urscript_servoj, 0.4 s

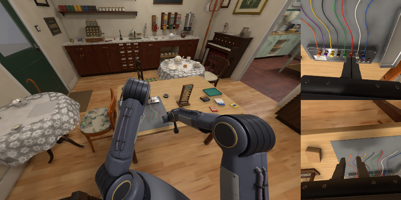R joints -42 55 -9 86 -14 21 4, 527 154 839, 37 34 -86, -67 74 0, 26. L joints -14 45 -47 80 4 33 20, 604 417 866, 34 29 -90, -64 77 0, 1. Torso joints 435. Camera 48 42 1457, 66 36 -66, 47 -88 0
servoj([-0.7316, 0.9680, -0.1554, 1.5088, -0.2435, 0.3597, 0.0761]) # right
rq_move(194) # right
servoj([-0.2498, 0.7807, -0.8190, 1.4034, 0.0711, 0.5754, 0.3422]) # left
rq_move(254) # left
set_torso([0.435])

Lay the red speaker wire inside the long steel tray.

servoj([-0.5337, 0.8206, -0.0834, 1.6170, -0.2626, 0.3708, -0.0836]) # right
rq_move(187) # right
servoj([-0.5189, 0.6347, -1.0232, 1.5480, -0.0418, 0.5642, 0.4593]) # left
rq_move(249) # left
